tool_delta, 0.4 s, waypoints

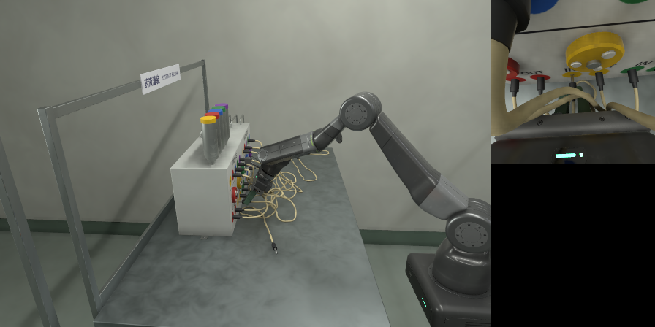R -21 617 1211, -55 83 8, 13 0 99, 13. Base. Camera 686, -2 36 93, 100 5 0

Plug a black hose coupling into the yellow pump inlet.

R522499515501504499487 B500500500
